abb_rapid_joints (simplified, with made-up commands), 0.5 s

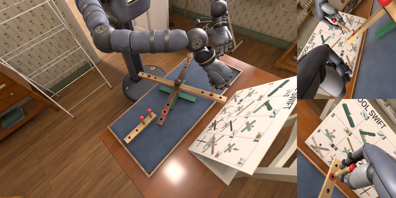R joints 82 21 -86 64 63 -53 33, 728 -86 180, 4 1 -100, 96 28 4, 7, tips 16 35 124, 25 56 126, 7 57 125, -10 43 56, -22 42 51. L joints 73 44 -89 96 52 -27 12, 629 101 141, 38 -8 -92, -55 78 -30, 0, tips 21 -44 80, 18 -48 124, 6 -44 75, -10 -40 67, -22 -39 60. Torso joints 676. Base. Camera 835 -472 659, -47 26 -85, 66 74 -14
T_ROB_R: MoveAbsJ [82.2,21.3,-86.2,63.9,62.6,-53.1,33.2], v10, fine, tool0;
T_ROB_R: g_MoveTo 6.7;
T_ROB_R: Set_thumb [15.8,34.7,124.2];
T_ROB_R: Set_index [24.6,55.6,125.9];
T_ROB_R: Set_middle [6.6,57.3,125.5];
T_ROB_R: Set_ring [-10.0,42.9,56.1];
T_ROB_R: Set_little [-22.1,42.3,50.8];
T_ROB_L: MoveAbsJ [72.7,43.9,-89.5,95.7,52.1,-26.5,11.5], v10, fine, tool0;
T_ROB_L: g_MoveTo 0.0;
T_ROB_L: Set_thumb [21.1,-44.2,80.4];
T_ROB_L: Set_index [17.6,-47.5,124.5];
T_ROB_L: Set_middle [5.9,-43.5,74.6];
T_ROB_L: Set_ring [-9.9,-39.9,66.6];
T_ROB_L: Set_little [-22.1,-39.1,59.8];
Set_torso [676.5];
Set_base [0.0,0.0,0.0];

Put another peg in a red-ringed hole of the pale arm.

T_ROB_R: MoveAbsJ [80.9,20.2,-86.1,61.1,63.8,-52.6,30.7], v40, fine, tool0;
T_ROB_R: g_MoveTo 0.0;
T_ROB_R: Set_thumb [16.1,43.0,121.9];
T_ROB_R: Set_index [23.5,51.4,124.6];
T_ROB_R: Set_middle [6.3,52.7,123.5];
T_ROB_R: Set_ring [-10.2,42.8,56.1];
T_ROB_R: Set_little [-21.7,42.3,50.7];
T_ROB_L: Set_thumb [21.1,-44.3,80.5];
T_ROB_L: Set_index [16.8,-47.4,124.3];
T_ROB_L: Set_middle [5.9,-42.9,74.8];
T_ROB_L: Set_ring [-10.0,-39.9,66.5];
T_ROB_L: Set_little [-22.1,-39.2,59.8];
